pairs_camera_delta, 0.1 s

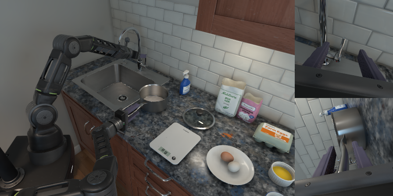R -59 61 1060, 58 -42 70, -5 84 54, 38. L -50 -302 1363, 45 -13 88, 85 35 -38, 65. Camera 1687, -1 -79 -61

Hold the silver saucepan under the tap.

R: position x=+0 y=+0 z=+0 rotation rx=-0.1 ry=-0.1 rz=+0.1 | L: position x=+0 y=+0 z=+0
